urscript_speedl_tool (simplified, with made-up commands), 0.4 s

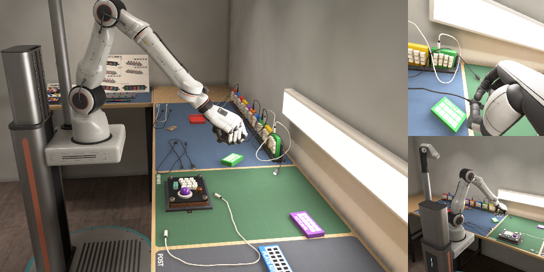R 117 557 1399, 14 97 22, 93 -6 -36, 0, tips 25 51 155, 26 79 155, 9 64 89, -14 61 79, -32 59 73. Base. Camera 659, 0 35 94, 100 -1 0

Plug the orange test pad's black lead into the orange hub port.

speedl(in_tool([0.110, -0.105, -0.024, -0.12, 0.07, 0.70]), a=5)
rq_move(255)
set_thumb([0.003, 0.010, -0.007])
set_index([0.003, -0.008, -0.003])
set_middle([0.000, 0.000, 0.000])
set_ring([0.000, 0.000, 0.000])
set_little([0.000, 0.000, 0.000])
set_base([0.000, 0.000, 0.000])
